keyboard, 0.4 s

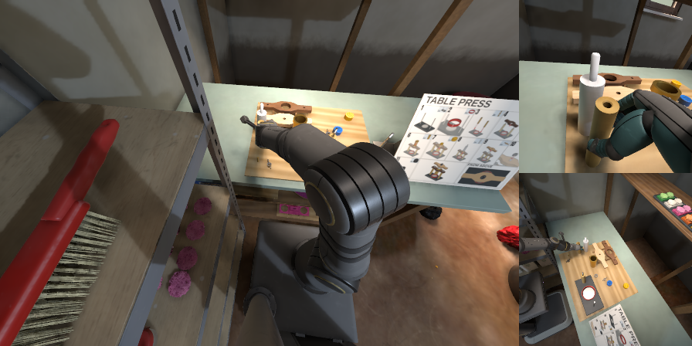R 8 508 493, -41 83 38, 68 0 73, 20, tips 13 22 105, 18 54 105, 3 54 105. Base. Camera 1393, 0 86 51, 100 0 0

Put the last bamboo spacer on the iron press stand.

> d7 r44 s2 e1 x15 middle 0 -1 1
